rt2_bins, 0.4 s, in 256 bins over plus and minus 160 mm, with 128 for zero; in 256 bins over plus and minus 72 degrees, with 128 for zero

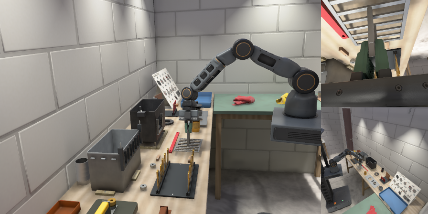R 572 163 102, -5 33 -94, -99 -16 0, 7. Base. Camera 145 1451 594, 40 -88 -26, -92 -40 -4

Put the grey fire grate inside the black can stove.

0 107 150 180 128 128 133 255 128 128 128
